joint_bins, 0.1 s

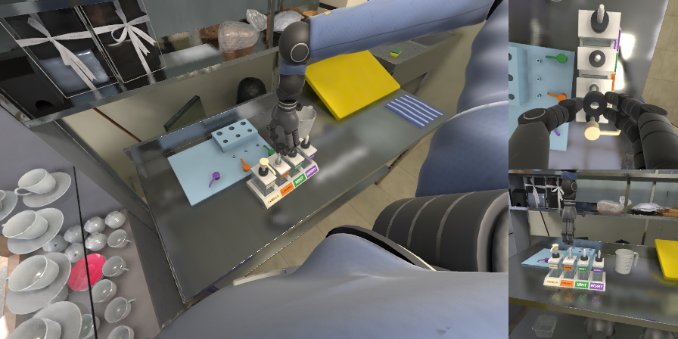R joints 115 59 -122 130 -74 3 -36, 570 -344 248, 0 1 -100, -97 -25 0, 33, tips 0 -28 177, 15 28 178, -15 28 178. Torso joints 849. Head -24 53. Camera 123 -39 806, 55 -23 -80, -40 -92 0

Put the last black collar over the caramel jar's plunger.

127 128 128 128 129 127 128 30 128 128 128 128 128 128 128 128 128 128 128 128
